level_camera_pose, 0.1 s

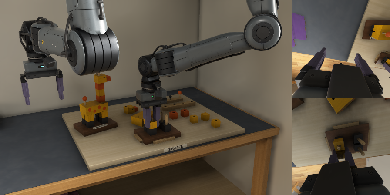R 10 444 1012, 0 100 0, 91 0 41, 24. L -336 322 954, 0 100 0, 90 0 44, 94. Base. Camera 522, -1 33 95, 100 2 0
R502611503500600500591500541024 L416580489500600500590500544094 B500500500

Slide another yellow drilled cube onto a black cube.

R502611503500600500591500541039
